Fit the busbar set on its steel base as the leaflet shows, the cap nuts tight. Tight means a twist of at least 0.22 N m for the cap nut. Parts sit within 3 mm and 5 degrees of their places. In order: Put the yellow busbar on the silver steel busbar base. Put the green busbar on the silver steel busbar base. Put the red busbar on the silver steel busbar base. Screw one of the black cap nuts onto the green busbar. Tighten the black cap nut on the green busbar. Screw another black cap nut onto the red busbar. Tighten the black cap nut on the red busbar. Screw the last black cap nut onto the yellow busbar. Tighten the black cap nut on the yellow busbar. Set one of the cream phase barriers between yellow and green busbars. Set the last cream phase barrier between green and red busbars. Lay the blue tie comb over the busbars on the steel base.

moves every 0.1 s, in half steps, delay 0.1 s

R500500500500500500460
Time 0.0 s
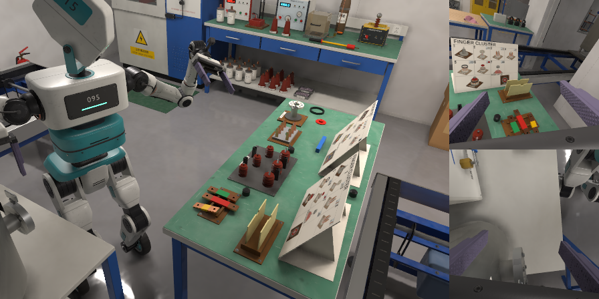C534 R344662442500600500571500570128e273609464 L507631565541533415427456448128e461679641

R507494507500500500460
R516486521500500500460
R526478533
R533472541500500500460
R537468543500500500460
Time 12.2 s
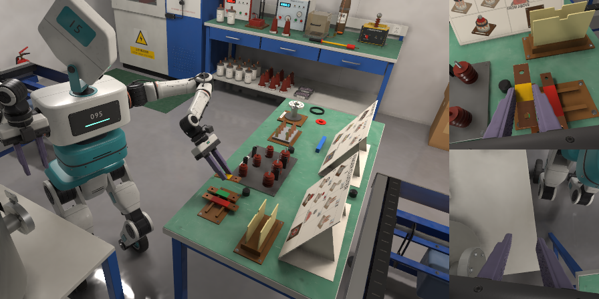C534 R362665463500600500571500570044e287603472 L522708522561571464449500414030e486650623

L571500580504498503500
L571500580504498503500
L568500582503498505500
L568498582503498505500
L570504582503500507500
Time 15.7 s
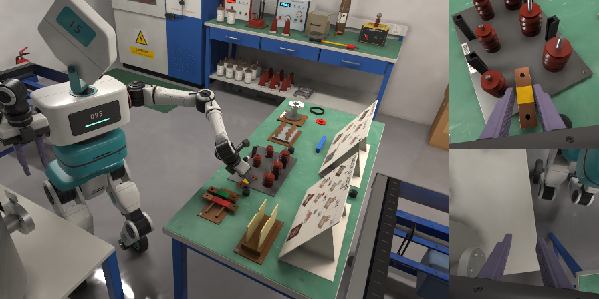C534 R362665463500600500571500570044e287603472 L542729542543582539567500426036e491657585

hold
hold
L500500500500500500464
hold
hold
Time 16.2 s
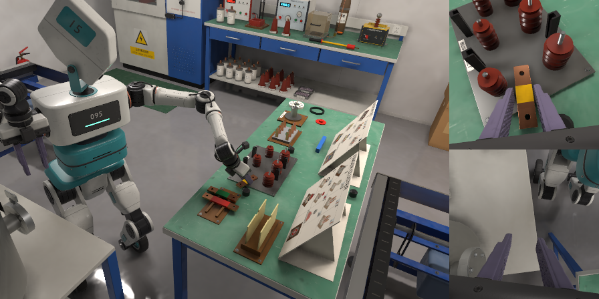C534 R362665463500600500571500570044e287603472 L542730542543582538567499426030e491657585

hold
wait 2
L502480502500504500500
L505458505500508500500
L514436513500518500500
L522428522500530500500
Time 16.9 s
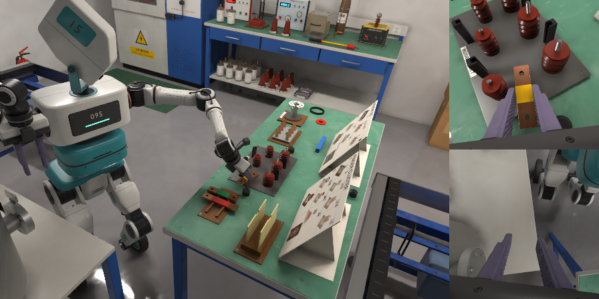C534 R362665463500600500571500570044e287603472 L543725542544582536563500423029e491656588

L529434532500536500500
L532446534500538500500
L537458541500538500500
L542470546500538500500
L545480553502536500500
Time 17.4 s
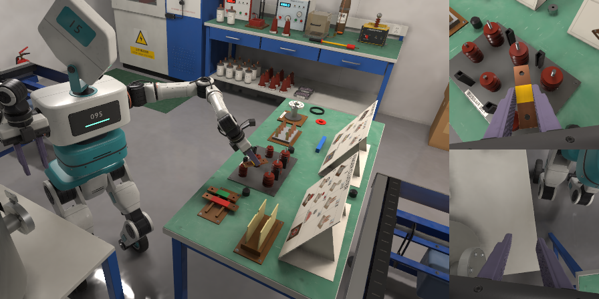C534 R362665463500600500571500570044e287603472 L553709553555582516530499404029e489650612

L545486555502536500500
L545492555500538500500
L546496557500538500500
L548496560500538498500
L548498560500538498500
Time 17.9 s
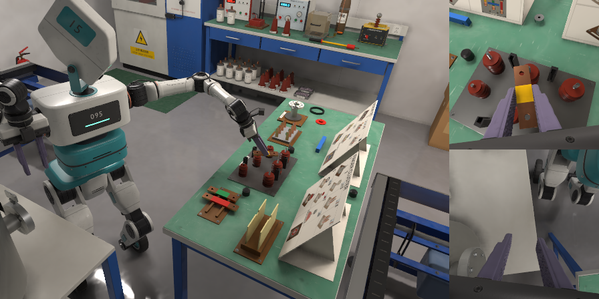C534 R362665463500600500571500570044e287603472 L564708567557582499498500400029e484652628

L546500559500538500500
L546500559500538500500
L546498561500538500500
L544498559500536500500
L536502547500530498500
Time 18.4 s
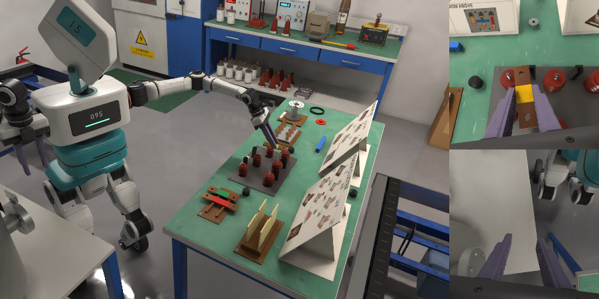C534 R362665463500600500571500570044e287603472 L578708585551583477460499408029e478655638

L524506533501520496500
L513504517502510498500
hold
hold
L498500500500500498500
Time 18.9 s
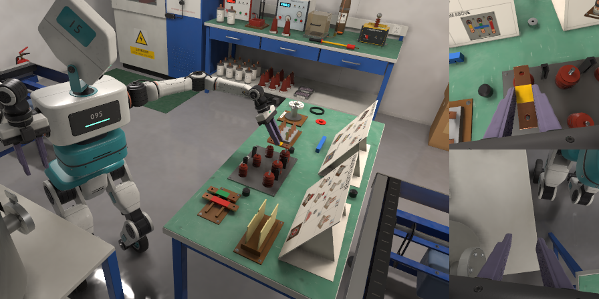C534 R362665463500600500571500570044e287603472 L582709589550582472452500412029e479655637

hold
hold
L500502502
L500508502498500500500
L500514502
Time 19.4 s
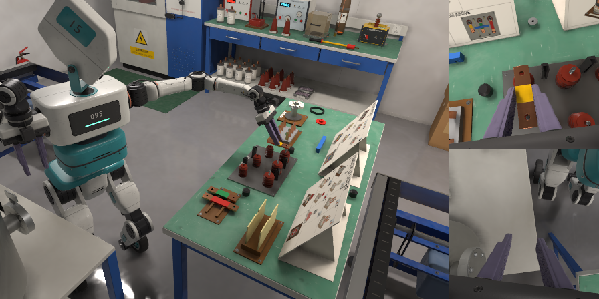C534 R362665463500600500571500570044e287603472 L582710590550582472452500413029e479655637

L498518502
L498520500
L498520500
L500518500
L500516500
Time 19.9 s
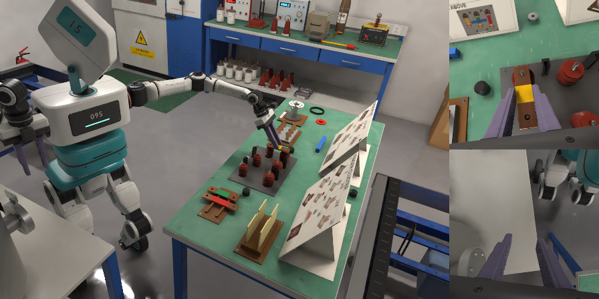C534 R362665463500600500571500570044e287603472 L582716590550582472452499413029e478656638

L500508500
hold
hold
L500502500500500502512
hold
hold
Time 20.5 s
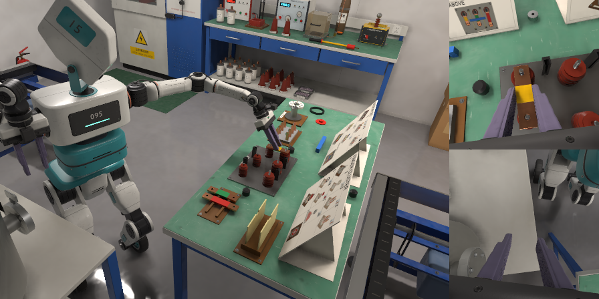C534 R362665463500600500571500570044e287603472 L582716590550582472452499413029e479656637

hold
hold
hold
L500490500
L498472498
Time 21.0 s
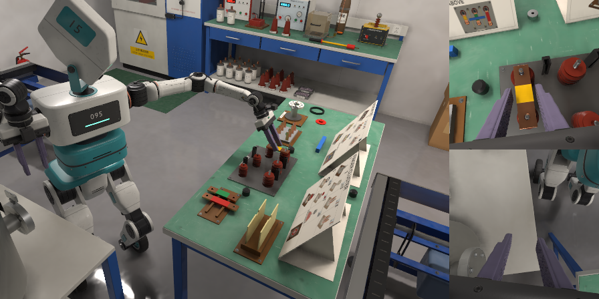C534 R362665463500600500571500570044e287603472 L582716590550582472452499413041e479656637

L483468481500500498500
L458480452
L442490430498500498500
L435496423498500498500
L433500423498500498500
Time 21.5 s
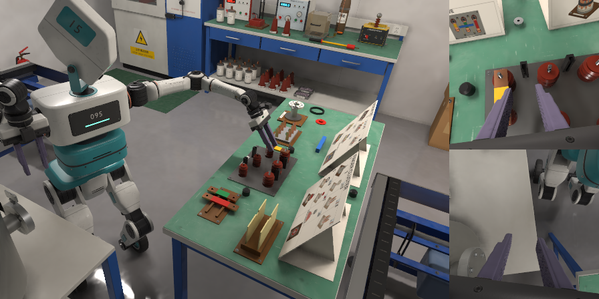C534 R362665463500600500571500570044e287603472 L570711576552581471452500412041e476656641

L433500423498500498500
L433500421496500497500
Re500500500 L433500421e508492489
L440502428498502498500
L452498440
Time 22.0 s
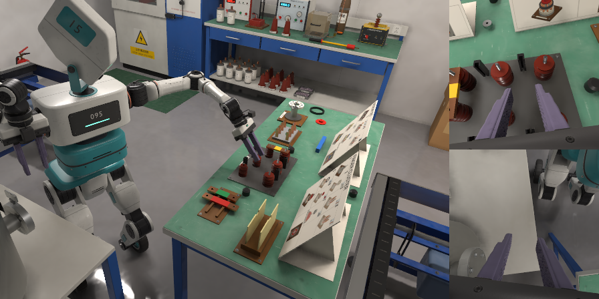C534 R362665463500600500571500570044e287603472 L553711556554578470452500412041e477655640

L451504446498500500500
L446504439498500500500
L440508428498500498500
L437514423498500498500
L435518423498500498500e529494444
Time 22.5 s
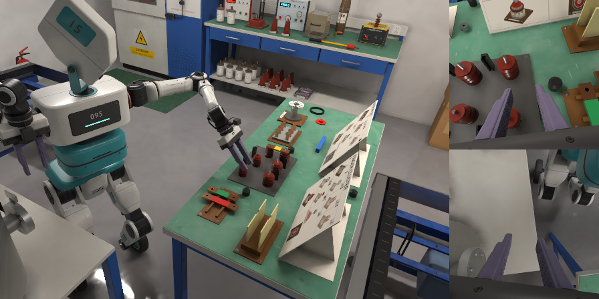C534 R362665463500600500571500570044e287603472 L537713538556577469452500412041e482654632

L435522423498500498500e529494442
L434524425498500498500e528498436
L436526427498500498500e526500425
L447522435498502498500e520498433
L460516452498502498500
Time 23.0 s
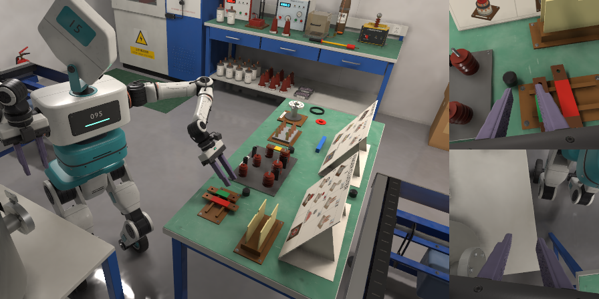C534 R362665463500600500571500570044e287603472 L520719518558575468452500413041e489654613

L474510473
hold
L498500498
L500500500500500500500
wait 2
L500514500500500500496
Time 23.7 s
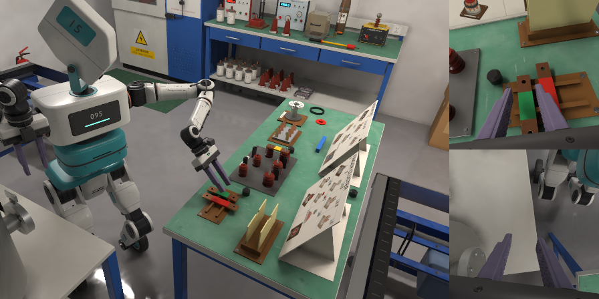C534 R362665463500600500571500570044e287603472 L517720515558574467451500413041e490654609

L502528500
L502538500
L500538500
L500534500
L500526500
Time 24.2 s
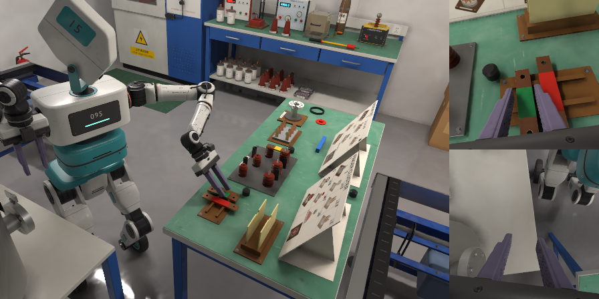C534 R362665463500600500571500570044e287603472 L517728515558575467451500413037e490658608

L500514500
hold
hold
L500500500500498500463
hold
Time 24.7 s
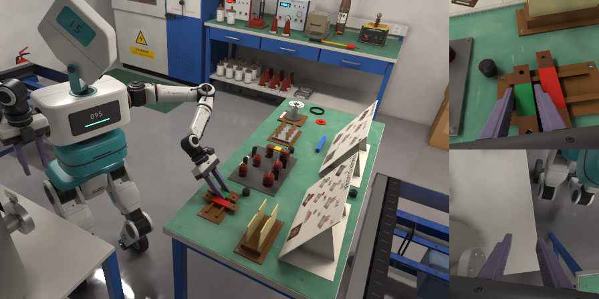C534 R362665463500600500571500570044e287603472 L517731515558574468452500412037e490659607

hold
hold
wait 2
L504482503
L508464510
L529448528
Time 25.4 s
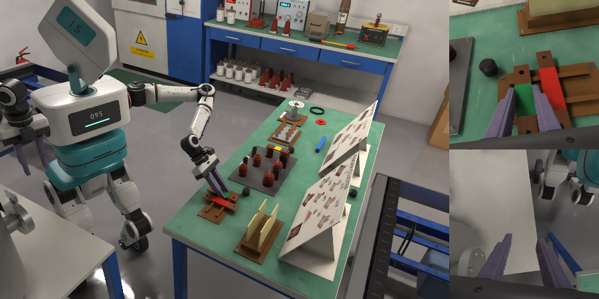C534 R362665463500600500571500570044e287603472 L518730515558575468452500412030e490658607

L548442549
L560442560e478478573
L564444563e475482569
L565452565e474494564
L565462567e473500556
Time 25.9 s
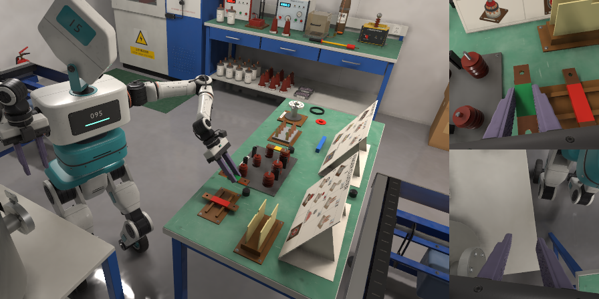C534 R362665463500600500571500570044e287603471 L532714529558575468452499412030e484654627

L560474560
L553488552
L553496552500500498500
L558498559
L567498567
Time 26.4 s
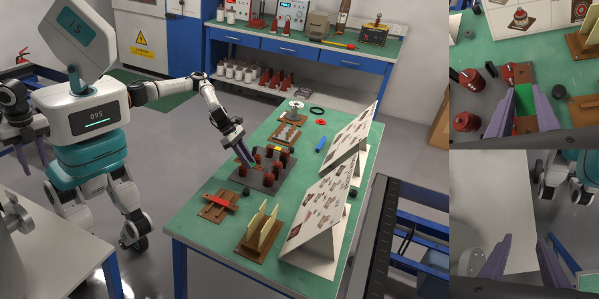C534 R362665463500600500571500570044e287603472 L547710543558575468452500412030e480654635

L570498572
L572498574
L567498569
L550502550
L531508530
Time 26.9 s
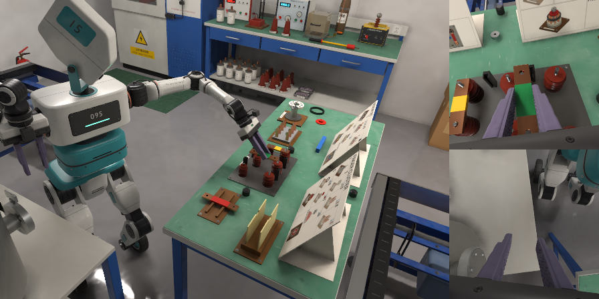C534 R362665463500600500571500570044e287603472 L565710562558574468452499412030e476656641

L514506515
hold
hold
hold
L498508500
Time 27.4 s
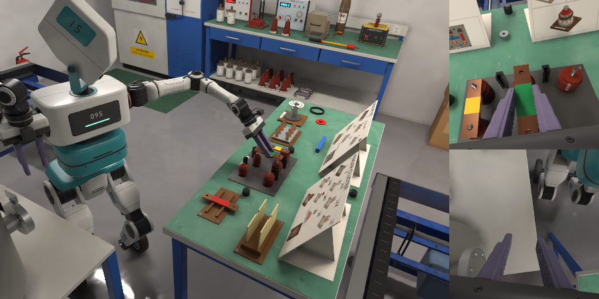C534 R362665463500600500571500570044e287603472 L570712566559574468452500412030e476656641

L498516500
L498522500
L500522500
L500524500
L500520500
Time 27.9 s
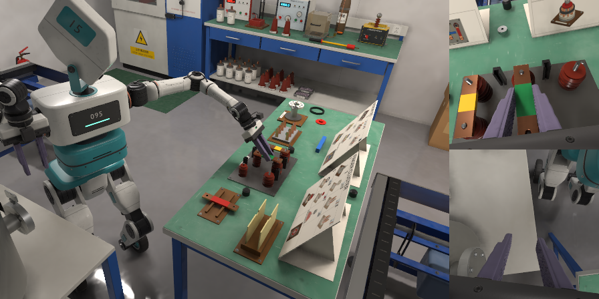C534 R362665463500600500571500570044e287603472 L570718566559574468452500412030e477657640

L498512502
hold
hold
hold
L500502500500500500512
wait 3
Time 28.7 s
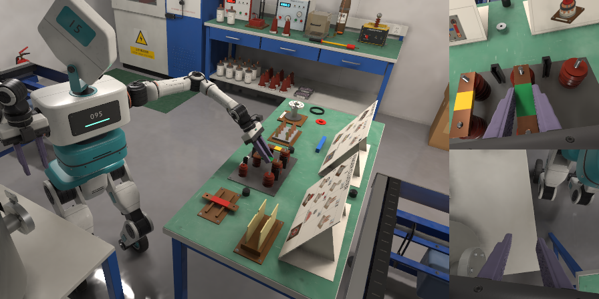C534 R362665463500600500571500570044e287603472 L569719566559574468452500412030e477657640

hold
hold
L500490500
L500474500
L495462493
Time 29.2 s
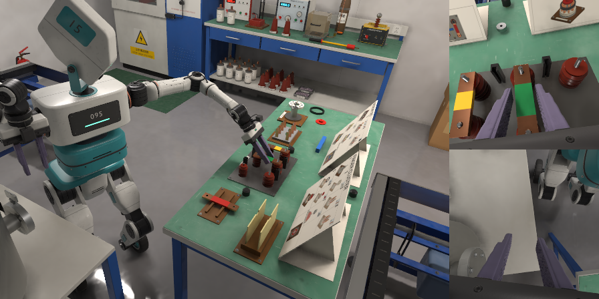C534 R362665463500600500571500570044e287603472 L569719566559574468452500412042e477657640

L487464483
L470474466
L450486442
L436494427
Re502500500 L433500423e516488477
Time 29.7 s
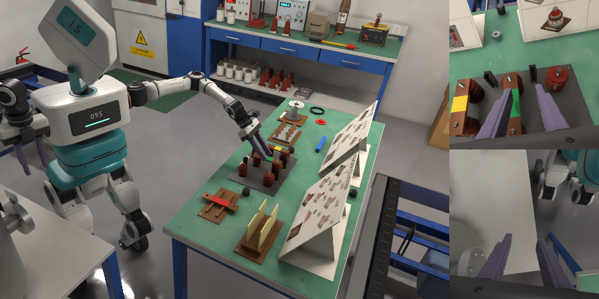C534 R362665463500600500571500570044e287603472 L561711557559574468452500412042e478656639

L434500425
L433498423
L431504424
L433502423
L433504423
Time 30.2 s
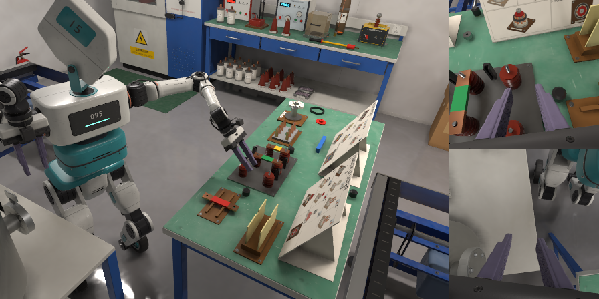C534 R362665463500600500571500570044e287603472 L542711536559574468452500412042e484653628

L433508423
L434514425e524490433
L434520425e522488423
L436524427
L436530429
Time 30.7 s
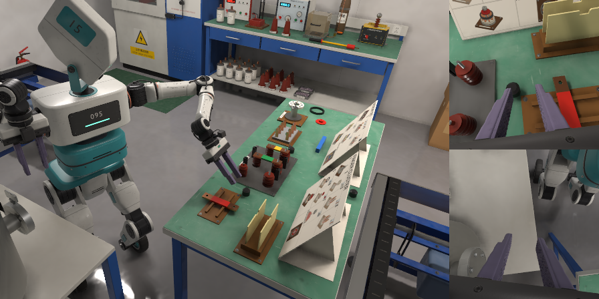C534 R362665463500600500571500570044e287603472 L526714517559574468452500412042e489652613

L446528439
L461522456
L476514473
hold
hold
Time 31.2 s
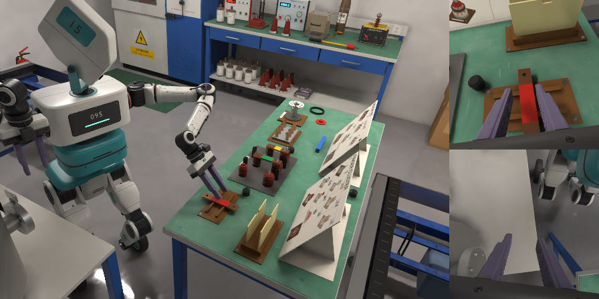C534 R362665463500600500571500570044e287603472 L513720503559574468452500412042e491654596

hold
hold
L500512500
L500526500500502500500
L500536502
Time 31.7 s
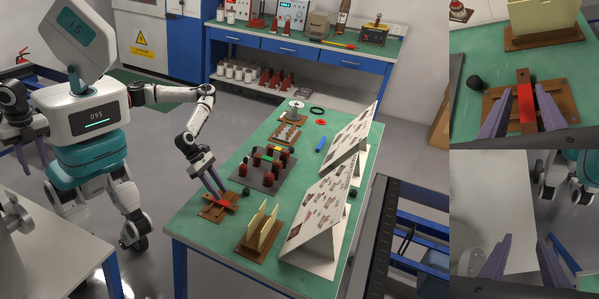C534 R362665463500600500571500570044e287603472 L513722503559574468452500412042e491655596

L500538502
L500534500
L500526500e499506492
L500514500
hold
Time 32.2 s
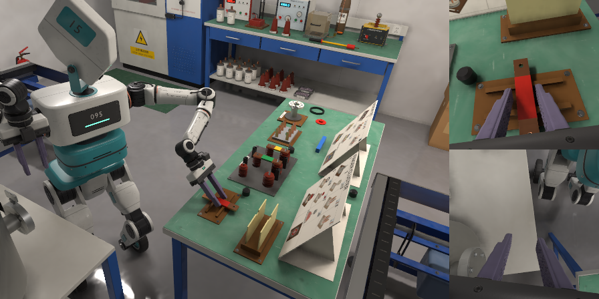C534 R362665463500600500571500570044e287602472 L513731503558574467451500413042e491658595

hold
L500500500502500500460
hold
hold
hold
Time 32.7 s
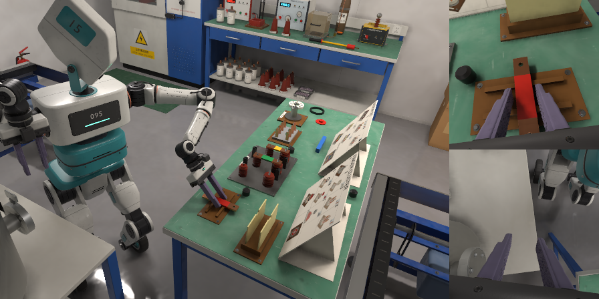C534 R362665463500600500571500570044e287602472 L513731503558575468451500413042e491658595

hold
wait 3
L502482502
L507462507
L524440523498500500500
L539430542
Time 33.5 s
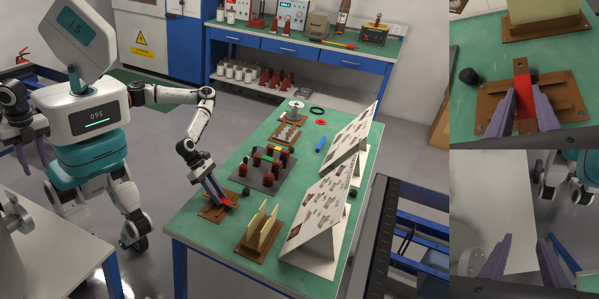C534 R362665463500600500571500570044e287602472 L514726505558575468451500413030e491655599

L549428554
L553430556
L556442559e484482566
L556456561e482490564
L551476556e482496552
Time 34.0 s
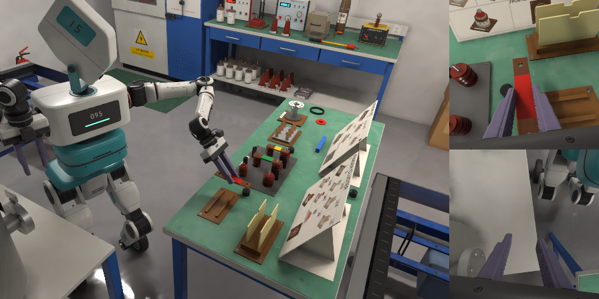C534 R362665463500600500571500570044e287602472 L528709519558575467451500413030e488651618

L548492551
L553500556
L563502566
L566508573
L563512568
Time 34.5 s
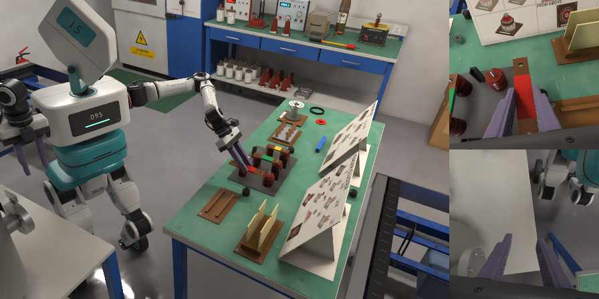C534 R362665463500600500571500570044e287603472 L542707534558575467451500413030e484652628

L546514551
L529514532
L512508514
hold
hold
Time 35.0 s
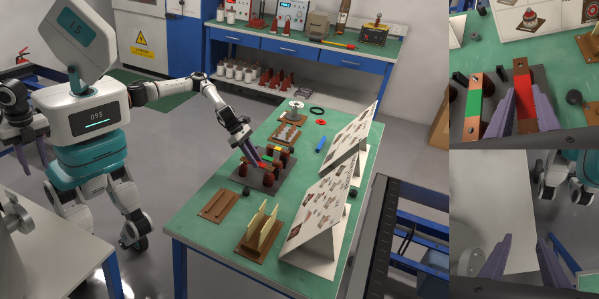C534 R362665463500600500571500570044e287603472 L553711546558575467451500413030e480655635

hold
L500498500
L500502500
L500510500
L498518500
L498522500
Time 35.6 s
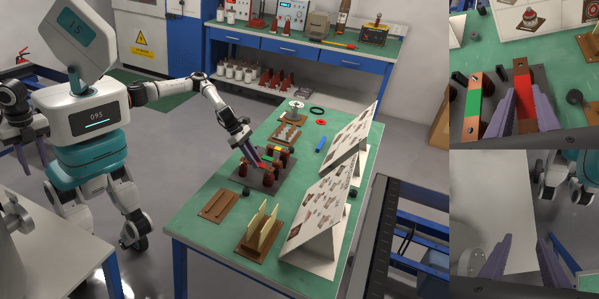C534 R362665463500600500571500570044e287603472 L553713546558574468451500413030e480655635

L498524500
L500524500
L500518500
hold
hold
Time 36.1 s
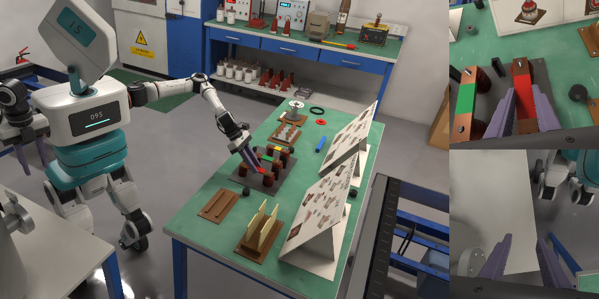C534 R362665463500600500571500570044e287603472 L553719546558574468451500413030e481656634

hold
L500502500500500500511
hold
hold
hold
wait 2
